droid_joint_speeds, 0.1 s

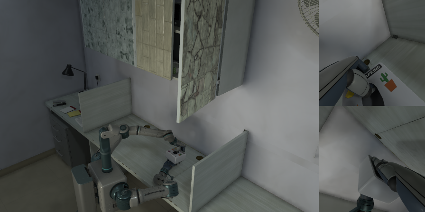R joints 91 16 59 94 -70 89 113, 613 80 200, 45 18 88, 76 44 -48, 26, tips 55 104 74, 27 141 91, 4 150 97, -17 141 93, -40 121 80. L joints 114 32 67 77 75 64 -146, 686 100 154, -4 -16 -99, -100 -2 5, 5, tips 16 -38 121, 21 -60 122, 4 -55 124, -12 -56 119, -27 -56 107. Torso joints 676. Camera -386 -1365 1517, 45 76 -46, 86 -51 1

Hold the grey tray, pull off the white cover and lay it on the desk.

[0.00, 0.00, 0.00, 0.00, 0.00, 0.00, 0.00, 0.74, -0.010, 0.009, -0.002, 0.000, 0.000, 0.000, 0.002, -0.003, 0.011, 0.000, 0.000, 0.000, 0.000, 0.000, 0.000, 0.00, 0.00, 0.00, 0.00, 0.00, 0.00, 0.00, 1.00, 0.000, 0.000, 0.000, 0.010, 0.004, -0.001, 0.000, 0.000, 0.000, 0.000, 0.009, 0.000, 0.000, 0.000, 0.000, 0.000]
